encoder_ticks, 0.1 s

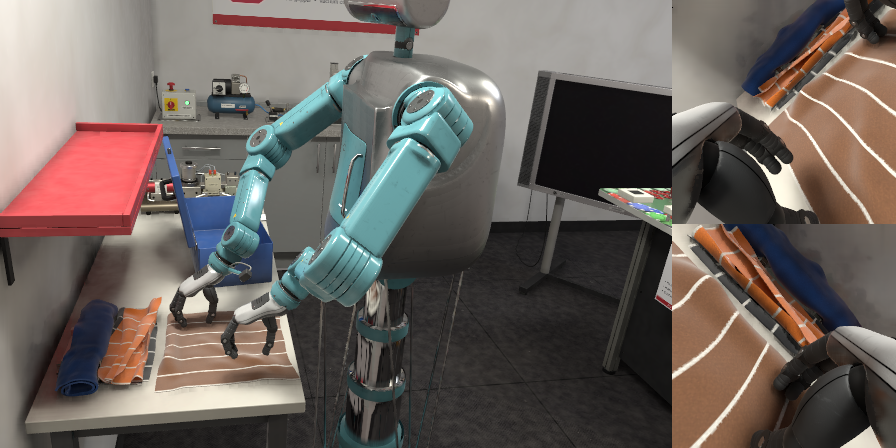R joints 52 19 -106 77 9 -52 97, 437 -80 20, 1 1 -100, 100 8 1, 43, tips 15 18 124, 21 76 125, 4 76 125. L joints 48 36 -110 111 -5 -74 107, 325 128 68, 5 0 -100, -100 2 -5, 49, tips 15 -15 124, 21 -79 125, 4 -79 126. Torso joints 530. Base. Camera 405 1156 768, -21 -90 -37, -98 20 6
2635,2268,840,2922,2145,1455,3152,43,15,18,124,21,76,125,4,76,125,2591,2453,798,3310,1988,1203,3260,49,15,-15,124,21,-79,125,4,-79,126,530,0,0,2048

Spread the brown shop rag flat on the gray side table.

2632,2265,840,2916,2142,1458,3153,43,15,18,124,21,76,125,4,76,125,2591,2454,798,3310,1988,1203,3260,49,15,-15,124,21,-79,125,4,-79,125,530,0,0,2048
